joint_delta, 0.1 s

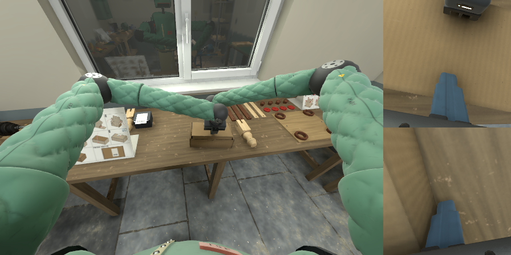R joints 97 29 -124 91 97 -59 -30, 828 -127 24, -1 0 -100, 100 -3 -1, 0. L joints 90 17 -104 111 63 -79 97, 684 -123 120, 35 -1 -94, -3 -100 0, 0. Torso joints 721. Base. Head 0 43. Camera 150 -2 665, 72 0 -69, 0 -100 0

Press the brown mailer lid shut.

R528509507516513482500500 L488498491496485506504500 B500500500
